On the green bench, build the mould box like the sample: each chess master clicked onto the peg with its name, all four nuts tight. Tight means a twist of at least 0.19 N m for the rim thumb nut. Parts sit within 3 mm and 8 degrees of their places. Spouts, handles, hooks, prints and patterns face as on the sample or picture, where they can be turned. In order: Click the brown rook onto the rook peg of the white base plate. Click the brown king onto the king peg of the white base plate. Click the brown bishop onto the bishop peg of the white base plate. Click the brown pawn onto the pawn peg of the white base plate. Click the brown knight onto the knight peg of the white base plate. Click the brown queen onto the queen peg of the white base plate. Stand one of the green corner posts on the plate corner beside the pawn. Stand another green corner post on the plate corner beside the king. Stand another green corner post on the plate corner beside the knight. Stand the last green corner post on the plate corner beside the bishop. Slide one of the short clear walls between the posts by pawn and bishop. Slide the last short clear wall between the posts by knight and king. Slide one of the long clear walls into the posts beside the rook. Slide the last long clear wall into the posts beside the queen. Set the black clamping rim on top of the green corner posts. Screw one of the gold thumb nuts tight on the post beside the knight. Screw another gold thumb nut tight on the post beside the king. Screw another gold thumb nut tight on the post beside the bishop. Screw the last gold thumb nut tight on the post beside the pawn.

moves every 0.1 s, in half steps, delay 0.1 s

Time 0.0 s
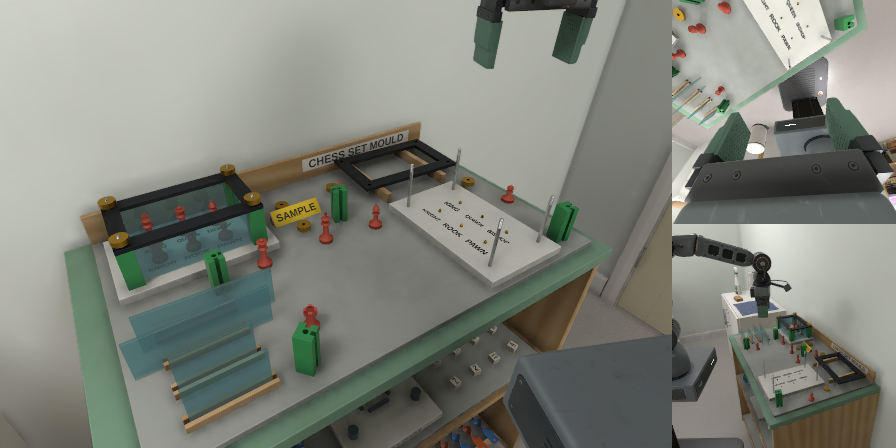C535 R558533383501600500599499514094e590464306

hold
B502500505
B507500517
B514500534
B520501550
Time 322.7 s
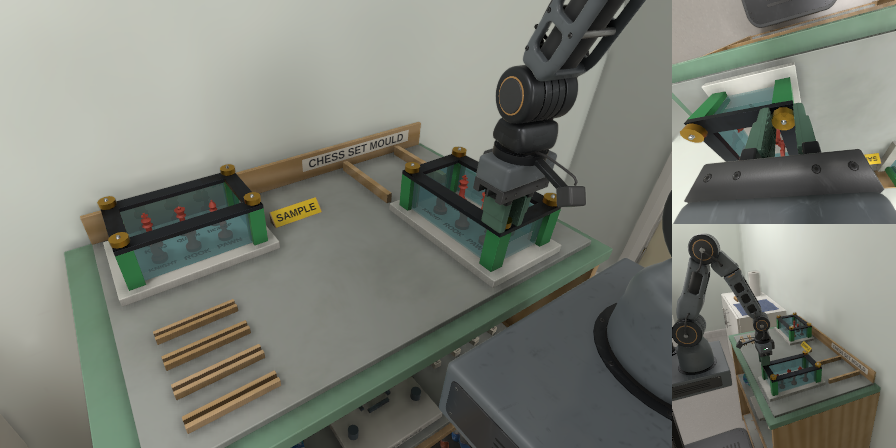C535 R563591379500600500412500452025e575467338

hold
hold
hold
hold
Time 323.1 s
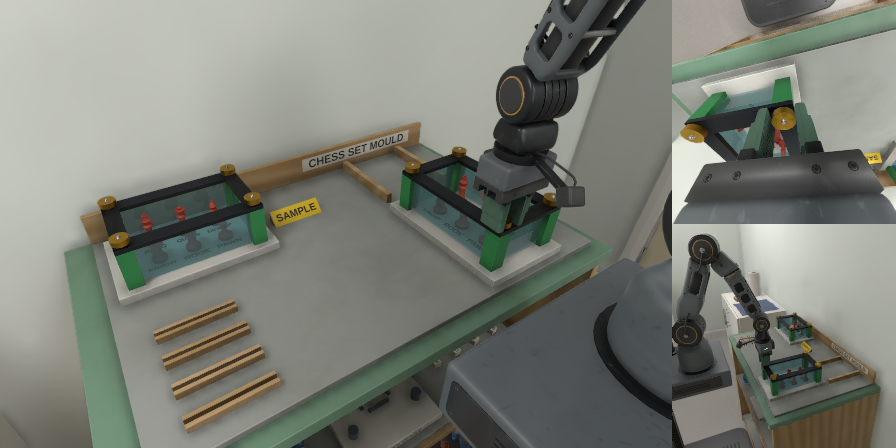C535 R563591380500600500412500452034e575467338

R500500500500492500500
R500500500500452500500
R500500500500412500500
R500500500500394500500
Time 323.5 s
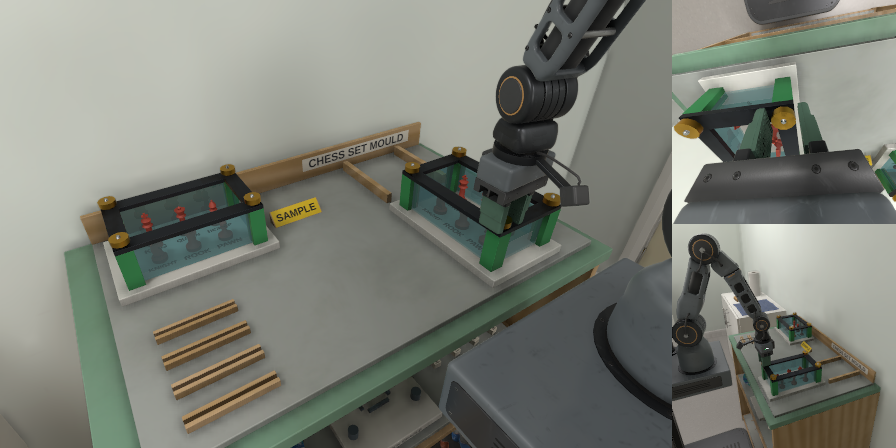C535 R563591380500600500427500432034e575467338

R502500501501390498500
R502500501501390498500
R500500500500390500500
R500500500500390500500
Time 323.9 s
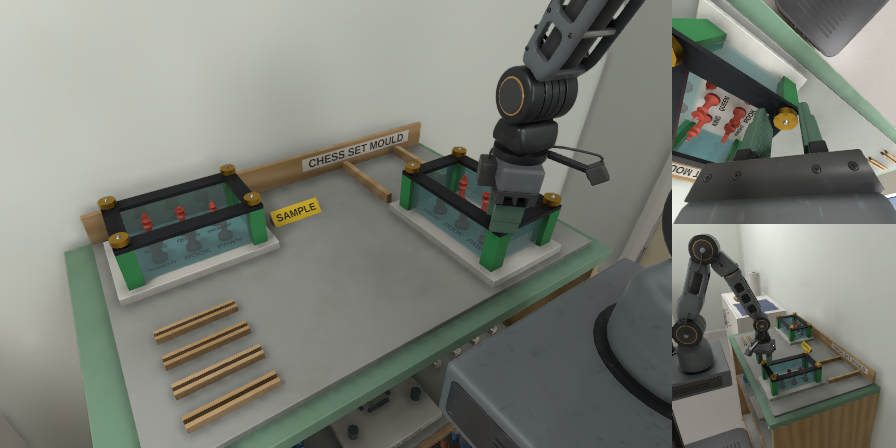C535 R563591380500600500500500400034e575468338

R500500500500390500500
R500500500500390500500
R500500500500390500500
R500500500501388498500
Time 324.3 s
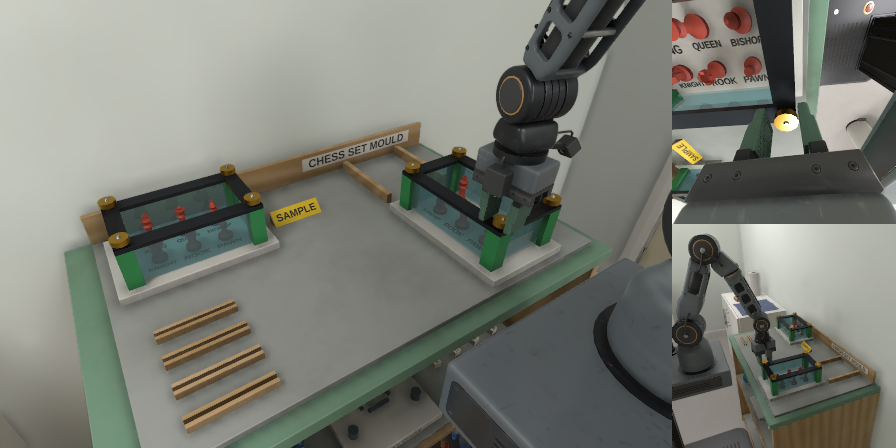C535 R563591380500600500574500433034e575468338

R500500500501388498500
R500500500500390500500
R500500500500390500500
R500500500500390500500
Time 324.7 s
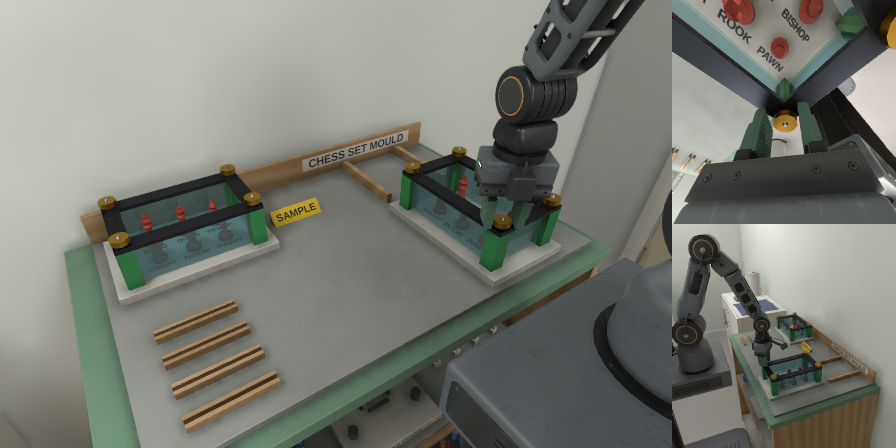C535 R563591380500600500599500511034e575468338

R500500500500390500500
R500500500500390500500
R500500500501390498500
R500500500503390499500
